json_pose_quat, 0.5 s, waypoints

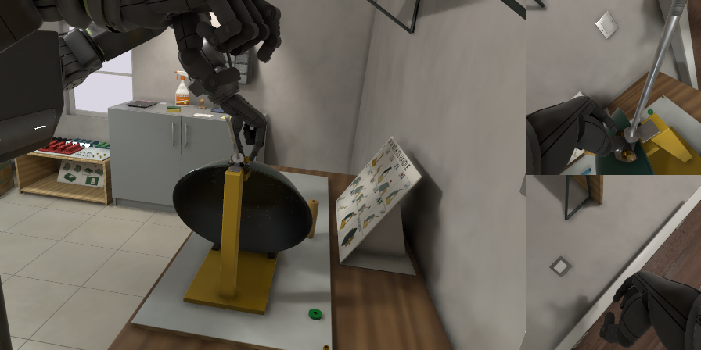R 601 -282 508, 64 0 -77, 77 0 64, 10, tips 14 23 90, 14 56 92, 5 36 62, -9 34 55, -18 33 50. L 534 100 318, 0 0 -100, -100 -7 0, 0, tips 13 -30 104, 13 -49 106, 6 -37 59, -8 -34 53, -18 -33 48. Base. Camera 661 -631 538, -12 94 -33, 99 15 8
{"right": {"position": [0.601, -0.282, 0.508], "rotation": [0.240, 0.666, 0.664, 0.240], "gripper": 0.010, "thumb": [0.014, 0.023, 0.090], "index": [0.014, 0.056, 0.092], "middle": [0.005, 0.036, 0.062], "ring": [-0.009, 0.034, 0.055], "little": [-0.018, 0.033, 0.050]}, "left": {"position": [0.534, 0.100, 0.318], "rotation": [0.001, -0.732, 0.681, 0.000], "gripper": 0.000, "thumb": [0.013, -0.030, 0.104], "index": [0.013, -0.049, 0.106], "middle": [0.006, -0.037, 0.059], "ring": [-0.008, -0.034, 0.053], "little": [-0.018, -0.033, 0.048]}, "base": [0.000, 0.000, 0.000]}

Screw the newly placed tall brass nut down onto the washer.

{"right": {"middle": [0.005, 0.036, 0.061], "little": [-0.018, 0.033, 0.049]}, "left": {"position": [0.534, 0.100, 0.317], "rotation": [0.002, -0.497, 0.868, -0.001], "thumb": [0.013, -0.035, 0.103], "index": [0.014, -0.044, 0.104], "middle": [0.006, -0.037, 0.057], "ring": [-0.008, -0.035, 0.051], "little": [-0.018, -0.033, 0.047]}}
